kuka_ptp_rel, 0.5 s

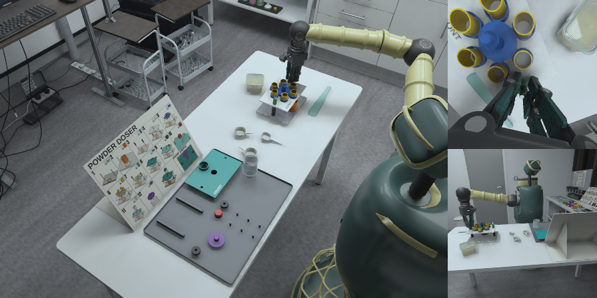R joints 137 71 51 101 -75 -94 -21, 667 -534 118, 0 0 -100, 72 -70 0, 15. Torso joints 385. Base. Camera 160 798 1185, 37 -55 -75, -84 -55 -1

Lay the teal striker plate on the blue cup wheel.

PTP_REL {A1 0.74, A2 -0.24, A3 0.16, A4 -0.29, A5 0.47, A6 -0.80, A7 -0.04}
GRIP(25.1)
